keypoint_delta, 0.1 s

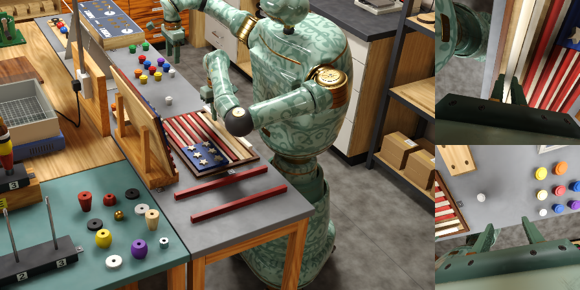R -142 942 1937, 0 100 0, -47 0 89, 60. L 33 1047 1682, 5 100 -5, -88 2 -48, 15. Base. Camera 1101, 2 57 82, 100 -3 0

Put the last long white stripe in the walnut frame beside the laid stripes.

R500500500 L500503501513499509487499495 B500500500
